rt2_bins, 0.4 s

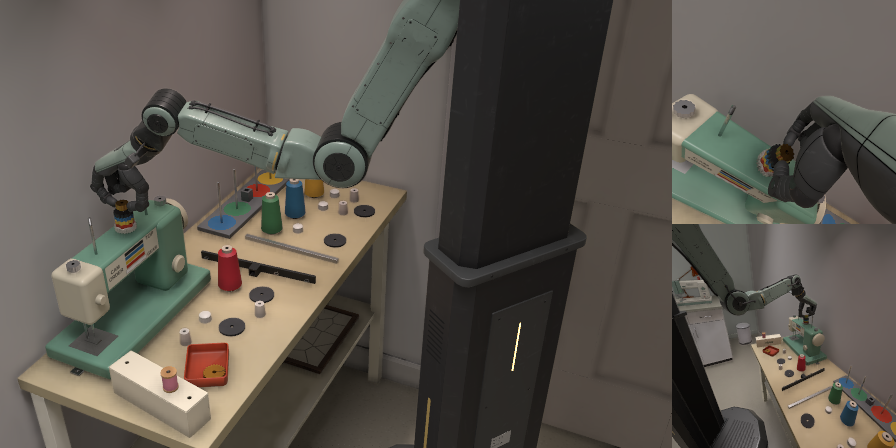R 488 485 274, 0 -1 -100, 81 59 0, 14, tips 22 32 129, 24 77 130, 8 54 75, -14 52 68. Base. Camera -918 764 1102, 74 -41 -54, -48 -88 0

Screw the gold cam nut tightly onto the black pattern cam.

0 123 125 128 100 107 132 214 128 129 128 127 129 129 128 128 136 128 126 136 128 128 128
